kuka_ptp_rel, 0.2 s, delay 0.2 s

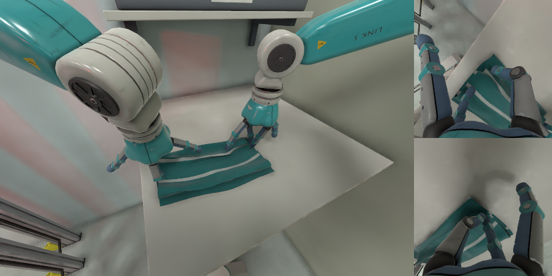R joints 71 42 -90 96 -104 68 59, 431 -166 28, 0 -1 -100, -97 -23 0, 0, tips 0 -3 124, 75 0 121, 0 5 127, -75 0 122. L joints 83 27 -104 111 -122 71 122, 373 83 42, 27 8 -96, 94 18 28, 45, tips 0 29 123, 94 0 111, 0 -30 123, -96 0 108. Torso joints 496. Base. Head -6 42. Camera 160 -9 296, 74 -8 -67, -10 -99 0

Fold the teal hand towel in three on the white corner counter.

R: PTP_REL {A1 0.69, A2 0.33, A3 -0.45, A4 0.76, A5 0.42, A6 -0.11, A7 0.50}
L: GRIP(44.9)
